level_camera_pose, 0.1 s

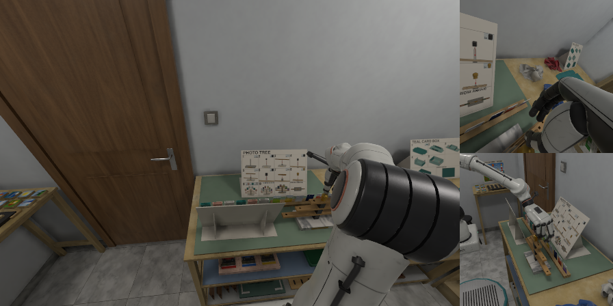R 498 564 552, 0 100 -1, 82 0 57, 30, tips 22 43 176, 33 93 178, 9 94 178, -14 57 93, -30 56 84. Base. Camera 775, 0 53 85, 100 0 0
R625641388500600499582500557030t500500500i500500500m500500500r500500500l500500500 B500500500

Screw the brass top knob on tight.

R626641386500600499582500557037t495493500
